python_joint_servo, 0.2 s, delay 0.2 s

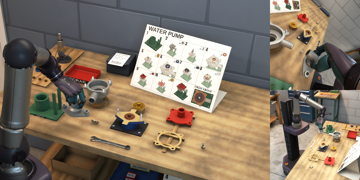R joints 15 12 50 114 -48 77 128, 421 68 122, 5 -1 -100, 30 -95 2, 24, tips 16 27 124, 24 66 125, 6 66 125, -10 42 56, -22 42 51. Torso joints 599. Base. Camera -594 -1039 1187, 65 51 -56, 63 -78 2
arm.servo_j([0.265, 0.213, 0.871, 1.983, -0.839, 1.336, 2.226])
arm.gripper.move(0.024)
arm.move_thumb(0.016, 0.027, 0.124)
arm.move_index(0.024, 0.066, 0.125)
arm.move_middle(0.006, 0.066, 0.125)
arm.move_ring(-0.010, 0.042, 0.056)
arm.move_little(-0.022, 0.042, 0.051)
torso.move(0.599)
base.move(0.000, 0.000, 0.000)

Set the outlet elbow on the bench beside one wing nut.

arm.servo_j([0.169, 0.391, 0.824, 2.075, -0.986, 1.263, 2.472])
arm.gripper.move(0.009)
arm.move_thumb(0.015, 0.037, 0.122)
arm.move_index(0.023, 0.062, 0.124)
arm.move_middle(0.006, 0.062, 0.123)
arm.move_ring(-0.010, 0.042, 0.057)
arm.move_little(-0.021, 0.042, 0.051)
